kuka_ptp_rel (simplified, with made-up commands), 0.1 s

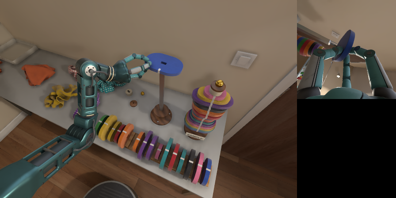R joints 2 47 98 -32 -103 24, 692 -185 1276, 69 -72 -2, 2 -1 100, 14, tips 0 -20 151, 12 7 151, -11 7 150. Torso joints 732. Base. Camera 246 -358 1692, 53 22 -82, 30 -95 -6

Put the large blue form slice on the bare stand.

PTP_REL {A1 -0.18, A2 -0.61, A3 0.09, A4 -0.31, A5 0.83, A6 0.29}
GRIP(0.0)
